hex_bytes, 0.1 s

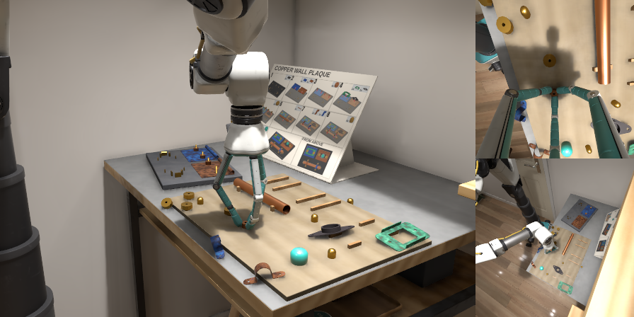R 15 385 826, 0 100 0, 99 0 -15, 12, tips 0 -13 199, 9 6 199, -11 6 199. Base. Camera 406, 0 29 96, 100 1 0

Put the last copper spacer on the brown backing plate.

8097F77B6800800800FFF80080080080080080080F7F37FA800800800
